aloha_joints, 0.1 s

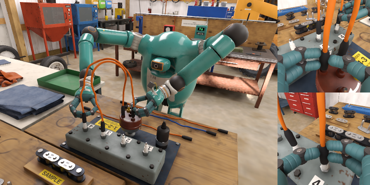R joints 103 57 -115 86 -43 -10 -115, 692 -132 153, 75 53 -41, 57 -82 0, 9, tips 0 -14 130, 12 11 131, -12 13 132. L joints 121 51 -130 113 -20 -33 -127, 572 33 164, 70 -58 -41, -63 -77 0, 10, tips 0 15 130, 12 -11 131, -12 -12 132. Torso joints 479. Base. Camera 1149 331 576, -81 -38 -44, -45 89 4
[2.105, 0.887, -2.272, 1.972, -0.352, -0.578, -2.216, 0.08, 0.000, 0.015, 0.130, 0.012, -0.011, 0.131, -0.012, -0.012, 0.132, 1.800, 0.997, -2.001, 1.499, -0.746, -0.183, -2.013, 0.07, 0.000, -0.014, 0.130, 0.012, 0.011, 0.131, -0.012, 0.013, 0.132, 0.479, 0.000, 0.000, 0.000]

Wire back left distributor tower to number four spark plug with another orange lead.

[2.079, 0.876, -2.268, 1.957, -0.364, -0.582, -2.214, 0.00, 0.000, -0.004, 0.117, 0.012, 0.003, 0.123, -0.012, 0.006, 0.121, 1.768, 0.986, -1.983, 1.480, -0.765, -0.183, -2.012, 0.00, 0.000, 0.004, 0.118, 0.012, -0.004, 0.123, -0.012, -0.004, 0.122, 0.478, 0.000, 0.000, 0.000]
